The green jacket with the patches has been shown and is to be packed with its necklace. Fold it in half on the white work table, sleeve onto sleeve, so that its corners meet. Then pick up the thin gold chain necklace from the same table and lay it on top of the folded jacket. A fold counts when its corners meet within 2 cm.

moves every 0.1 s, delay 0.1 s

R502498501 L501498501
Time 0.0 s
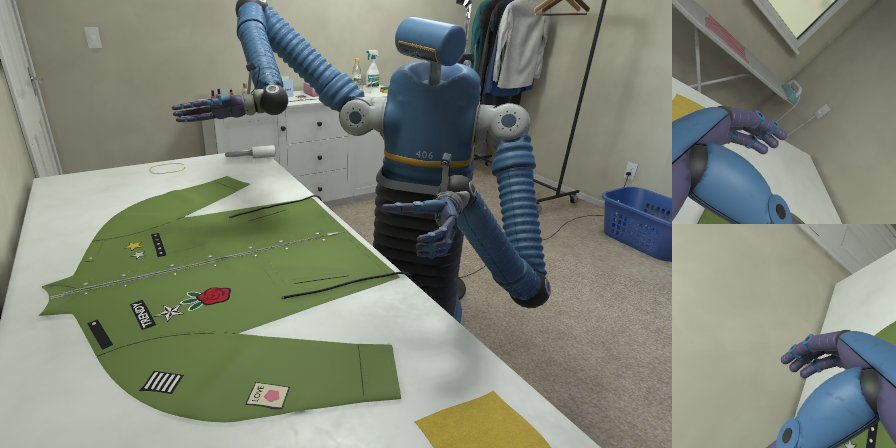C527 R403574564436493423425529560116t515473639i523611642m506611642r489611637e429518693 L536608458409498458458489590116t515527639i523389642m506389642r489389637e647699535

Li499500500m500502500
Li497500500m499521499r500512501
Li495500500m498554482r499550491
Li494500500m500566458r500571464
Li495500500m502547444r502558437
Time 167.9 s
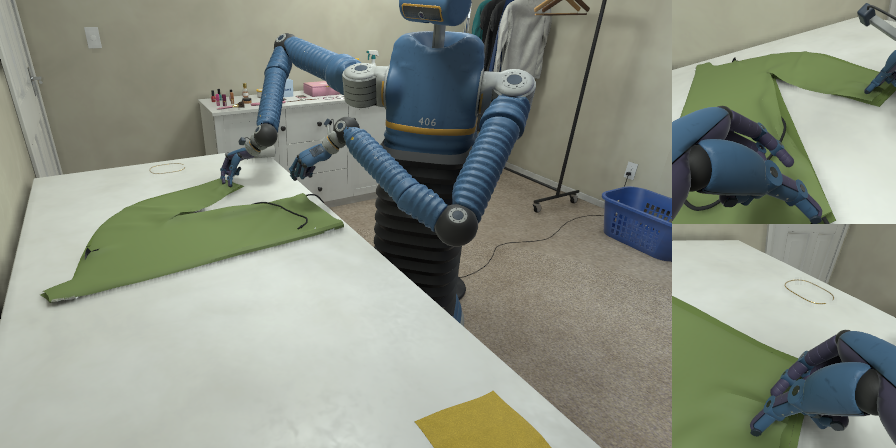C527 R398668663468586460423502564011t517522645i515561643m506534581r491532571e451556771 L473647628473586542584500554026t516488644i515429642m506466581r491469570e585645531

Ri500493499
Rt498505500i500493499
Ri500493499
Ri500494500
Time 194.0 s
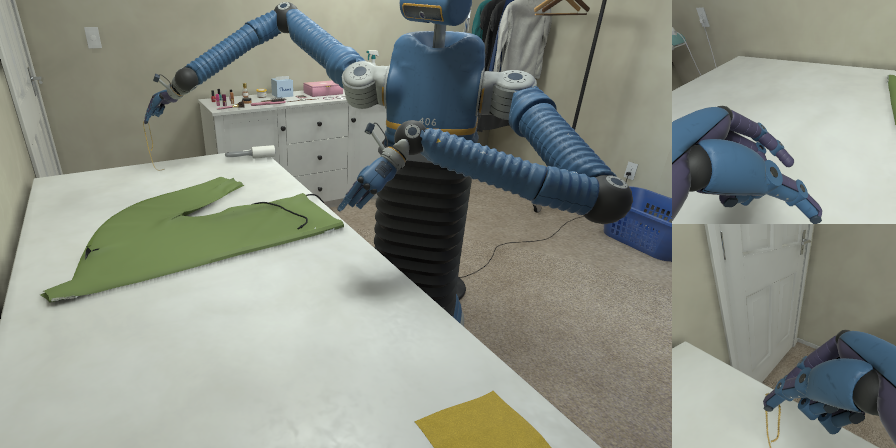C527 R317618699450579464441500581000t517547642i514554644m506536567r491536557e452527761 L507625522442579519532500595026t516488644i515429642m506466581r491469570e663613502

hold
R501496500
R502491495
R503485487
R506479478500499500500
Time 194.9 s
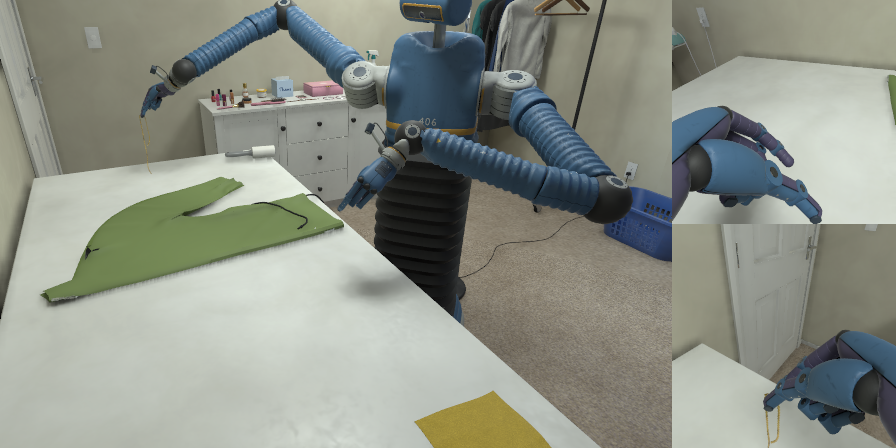C527 R319608687451579463439500580000t517547642i514554644m506536567r491536557e451524759 L507625521442579519532500595026t516488644i515429642m506466581r491469570e663613502

R512480456499498500500
R513483455499498500500e485498486
R514486455500498500500
R515489454500498501500
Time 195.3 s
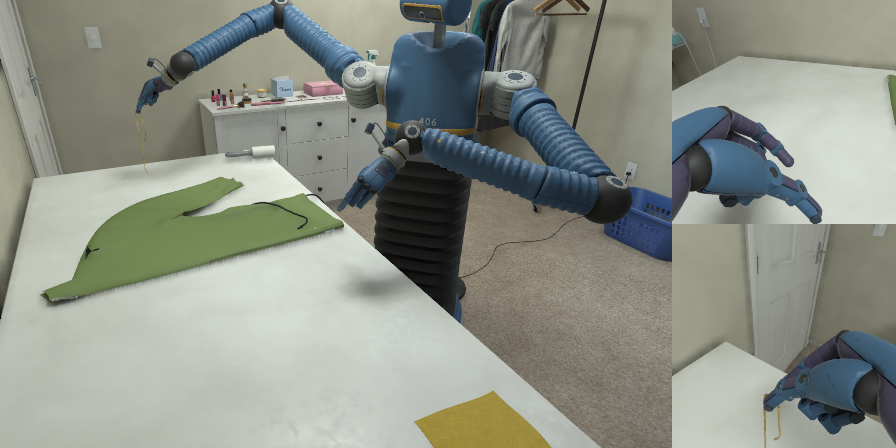C527 R324601668451578461437500578000t517547642i514554644m506536567r491536557e447522755 L507625522442579519532500595026t516488644i515429642m506466581r491469570e663613502

R515491454499498501500
R515494454499498500500
R515497454499498500500
R516501453
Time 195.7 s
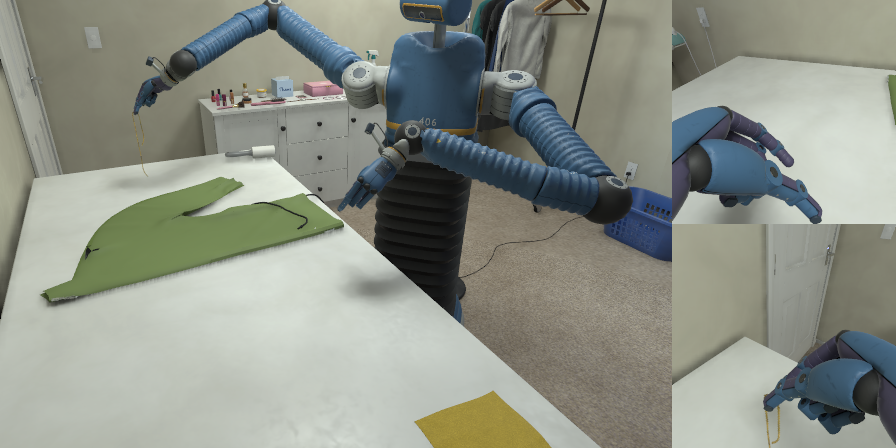C527 R330597648452578460436500576000t517547642i514554644m506536567r491536557e440524749 L507625521442579519532500595026t516488644i515429642m506466581r491469570e662613502

R517503454500498501500
R517506454
R517508455499498500500
R517511456499498500500
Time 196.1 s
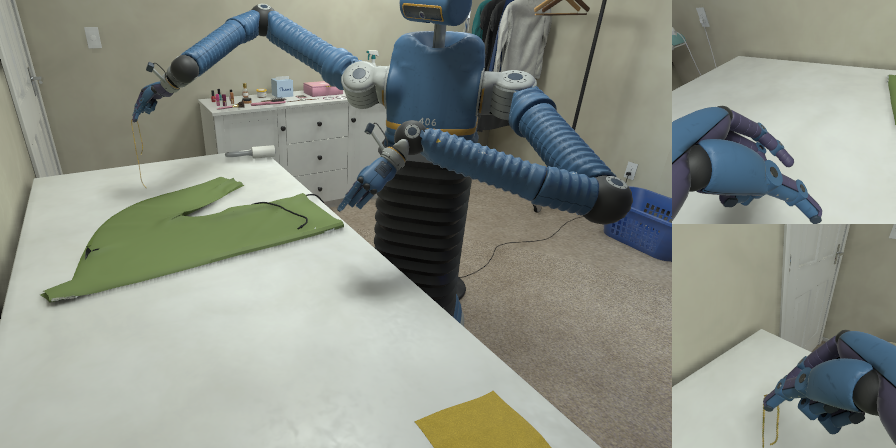C527 R337599629452578459434499575000t517547642i514554644m506536567r491536557e430529741 L507625521442579519532500595026t516488644i515429642m506466581r491469570e662613502

R517512457499498501500
R517515457500498501500
R517518458500498500500
R516520459499498500500
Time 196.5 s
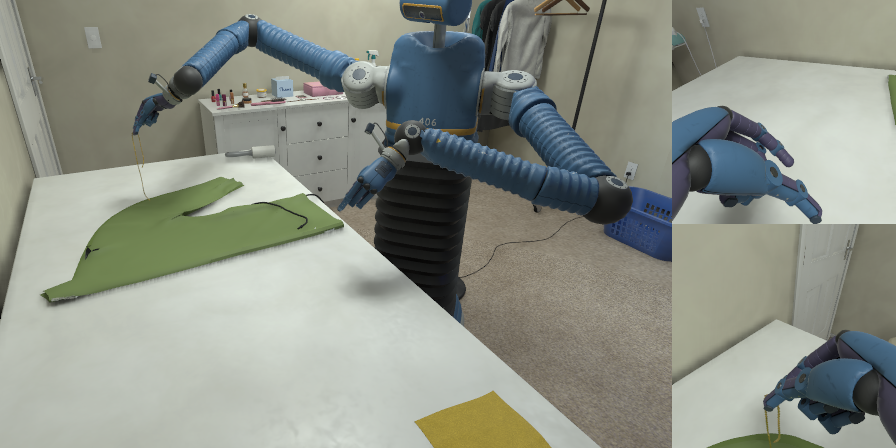C527 R344606610453577457432500573000t517547642i514554644m506536567r491536557e419539730 L507625522442579519532500595026t516488644i515429642m506466581r491469570e662613502

R516522461
R517524462
R517525462
R516526463
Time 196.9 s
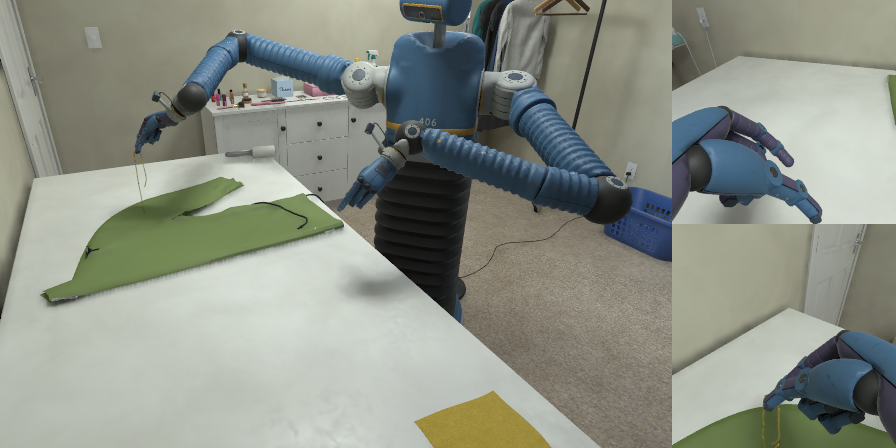C527 R350616593454577456431500572000t517547642i514554644m506536567r491536557e409552718 L507625521442579519532500595026t516488644i515429642m506466581r491469570e662613502

R516528464
R516529465
R516530466
R516531467
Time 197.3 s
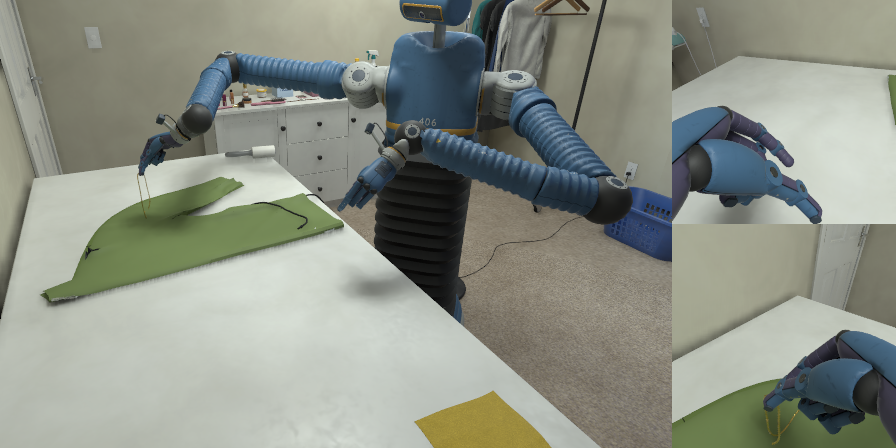C527 R357628577454577456431500572000t517547642i514554644m506536567r491536557e401569705 L507625521442579519532500595026t516488644i515429642m506466581r491469570e662613502

R516532468
R516533469
R516533469
R516533469
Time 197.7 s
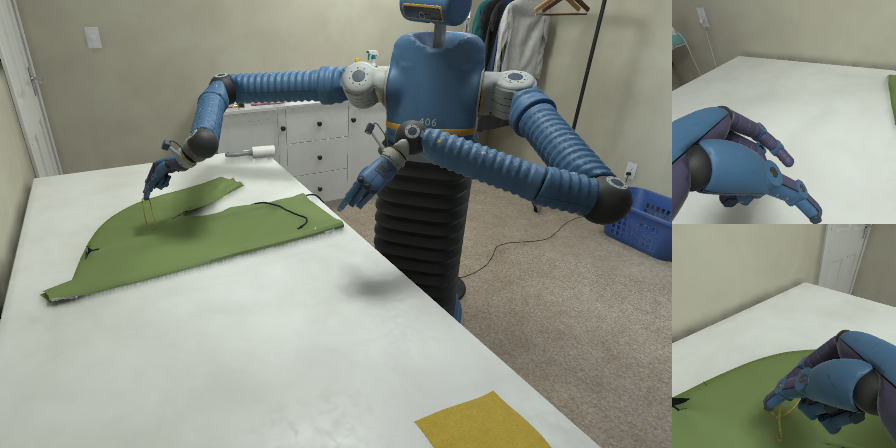C527 R363642563454577456431500572000t517547642i514554644m506536567r491536557e398587691 L507625521442579519532500595026t516488644i515429642m506466581r491469570e662613502

R516532470
R515530472
R513526474
R512520479
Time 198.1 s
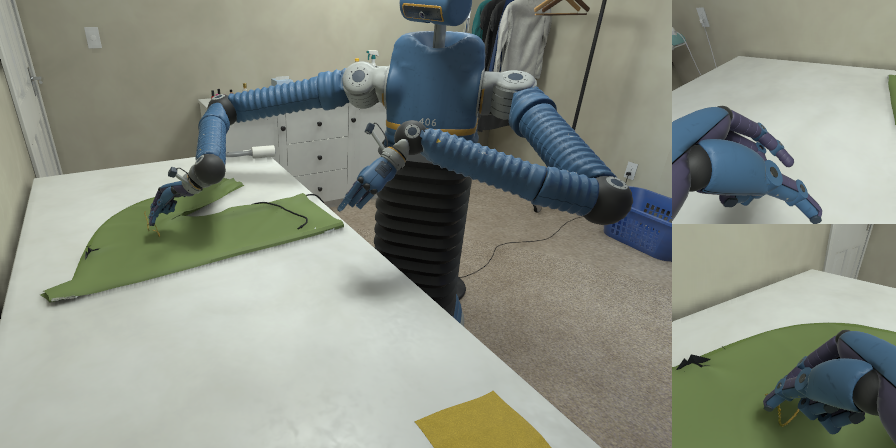C527 R369657551454577456431500572000t517547642i514554644m506536567r491536557e399604678 L507625521442579519532500595026t516488644i515429642m506466581r491469570e662613502

R510515483
R507510488
R505506492
Re500501494
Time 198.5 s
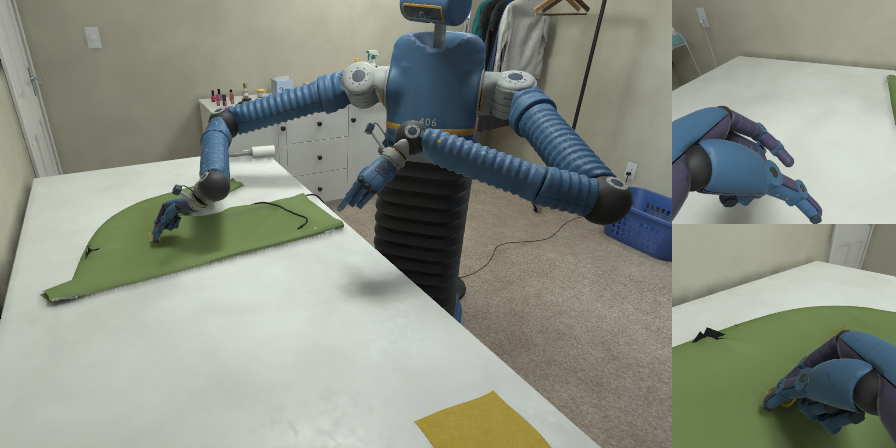C527 R373665543454577456431500572000t517547642i514554644m506536567r491536557e400612670 L507625521442579519532500595026t516488644i515429642m506466581r491469570e662613502

R502499499
hold
hold
R501497501
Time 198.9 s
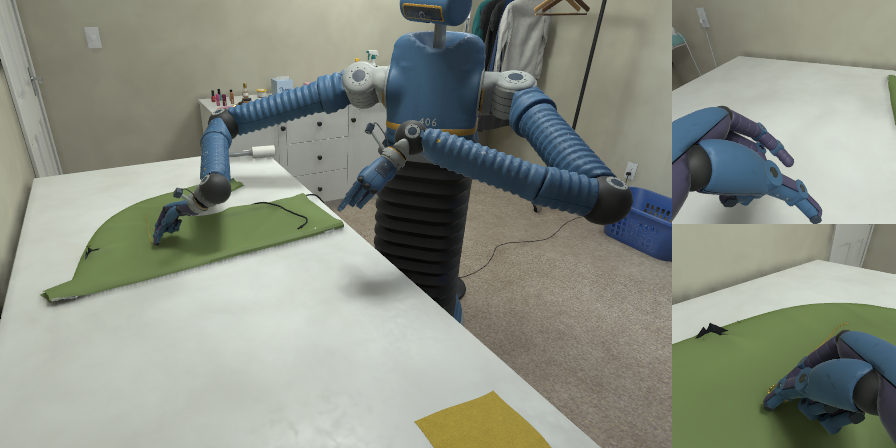C527 R374666542454577455431500572000t517547642i514554644m506536567r491536557e400612668 L507625521442579519532500595026t516488644i515429642m506466581r491469570e662613502

Rt503537488i509457474m501500500r500500501
Rt500513498i505475487m501498504r500498506
Rt498485503i502499497m500500507r500496509
Rt498476503i501508499m500499507r500498507
Rt497475501i501512500r500499507
Rt498483500m500500503r500499505
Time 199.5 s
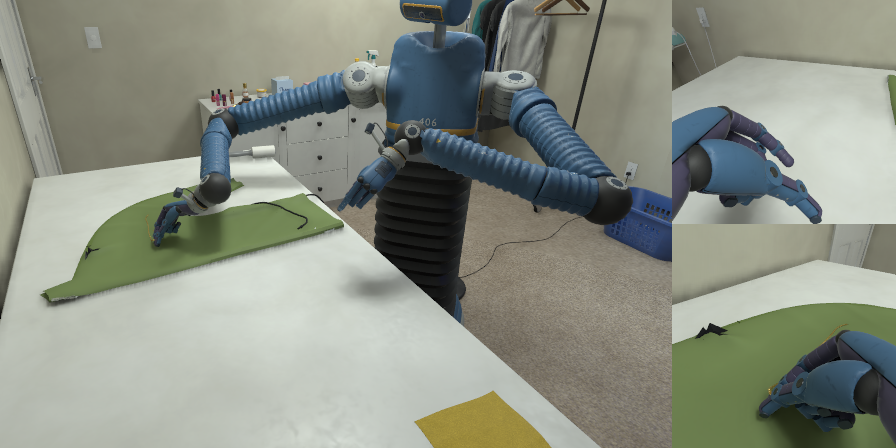C527 R374666542454577455431500572000t517535644i515554641m507534573r491532566e400612669 L507625522442579519532500595026t516488644i515429642m506466581r491469570e662613502

Rt498494500i500502500m500500503
Rt498499500m500500503
R501494501
R501488501
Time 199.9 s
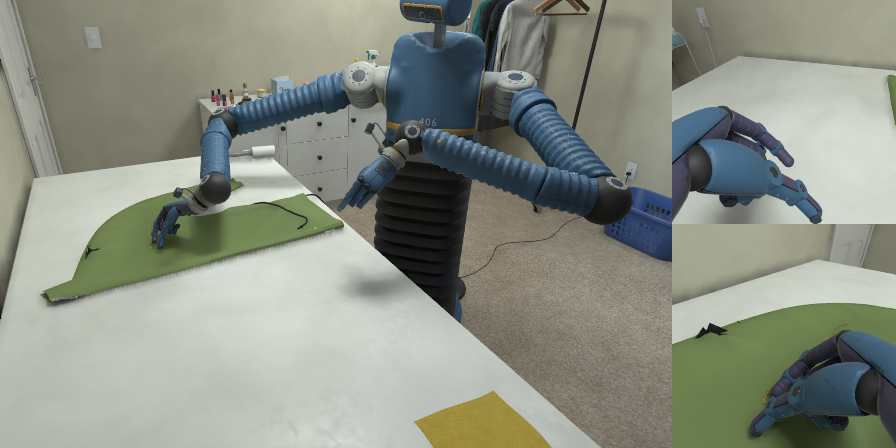C527 R374666542454577455431500572011t516521645i515563642m506532576r491531571e400612669 L507625522442579519532500595026t516488644i515429642m506466581r491469570e662613502

R502478502
R504468504m501501502
R507459508t499500499m500501503
R511452514
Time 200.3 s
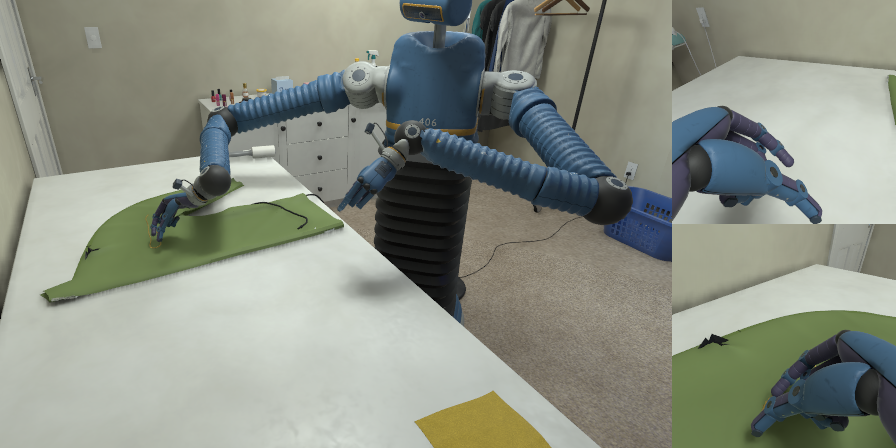C527 R374658543454577455431500572011t516521645i515562642m506532576r491531571e400610670 L507625521442579519532500595026t516488644i515429642m506466581r491469570e662613502

R515450520t499499499m500501503
R519452525m500501503
R522458529m500501503
R523463531m500502503e498472523
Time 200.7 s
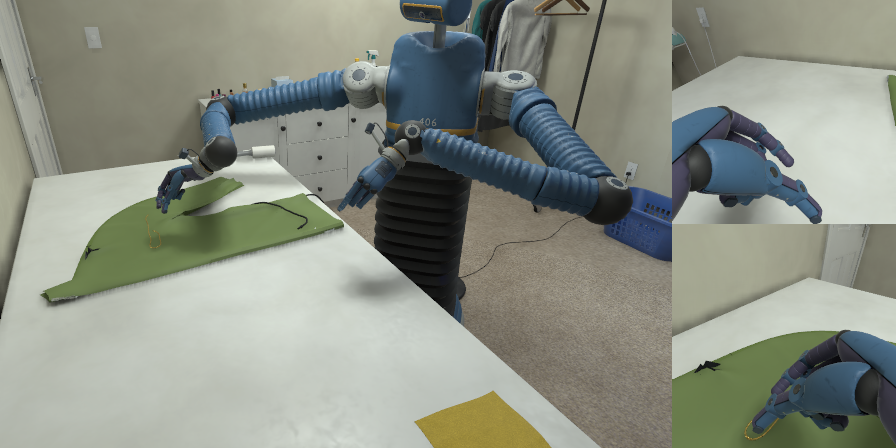C527 R380639550454577455431500572008t516524644i515562642m506533578r491531571e398601676 L507625522442579519532500595026t516488644i515429642m506466581r491469570e662613502

R522470530m500502503
R520476528
R517483523
R513487517m500501502
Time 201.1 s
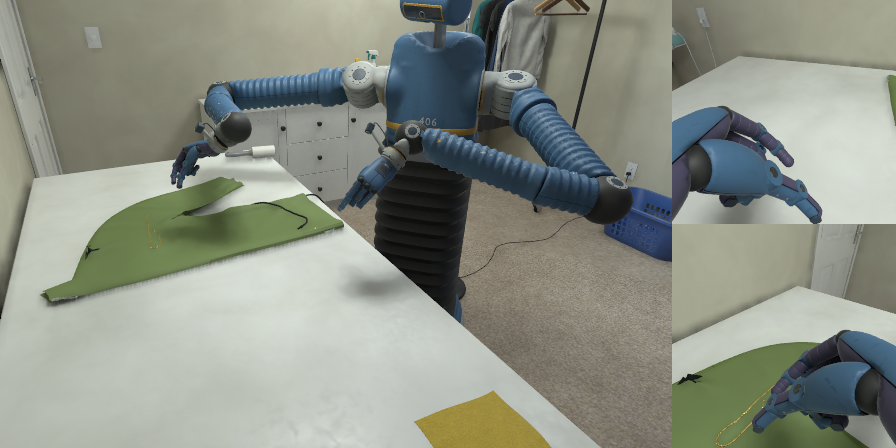C527 R388626563454576455430500572009t516524644i515562642m506534580r491531571e397590686 L507625522442579519532500595026t516488644i515429642m506466581r491469570e662612502

R508492510
R504496505t499496498
hold
hold
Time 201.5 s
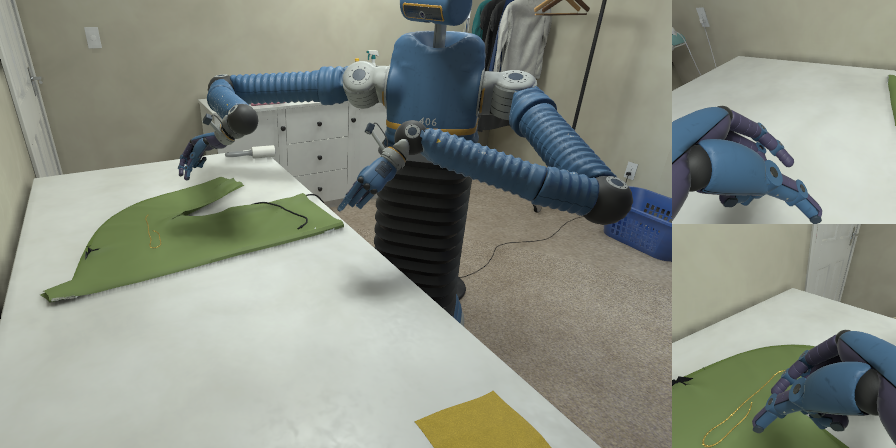C527 R392623567454577455431500572008t517525644i515562642m506534580r491531571e398586690 L507625522442579519532500595026t516488644i515429642m506466581r491469570e662613502

hold
hold
hold
hold
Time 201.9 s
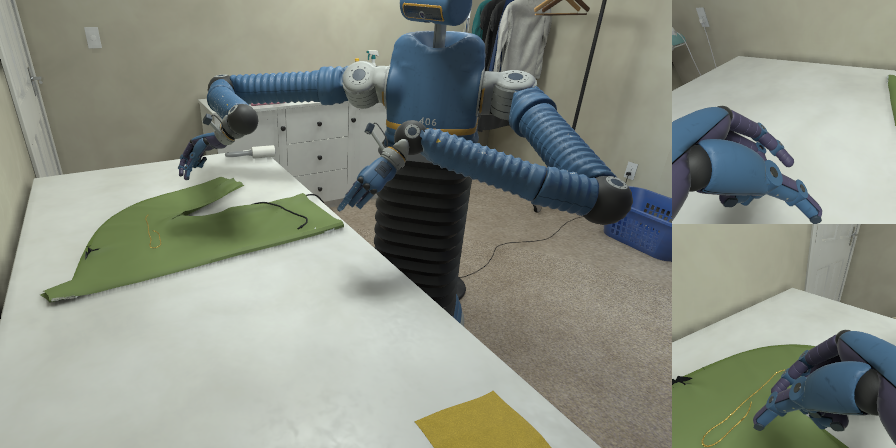C527 R392623567454577455431500572007t517527644i515562642m506535581r491531571e398586690 L507625522442579519532500595026t516488644i515429642m506466581r491469570e662613502

R501498501
hold
hold
hold
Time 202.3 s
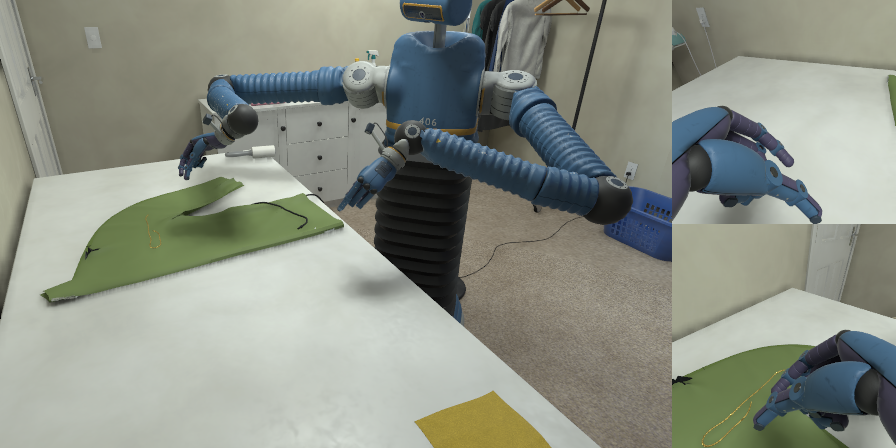C527 R392623567454577455431500572007t517527644i515562642m506535581r491531571e398586690 L507625522442579519532500595026t516488644i515429642m506466581r491469570e662613502

done
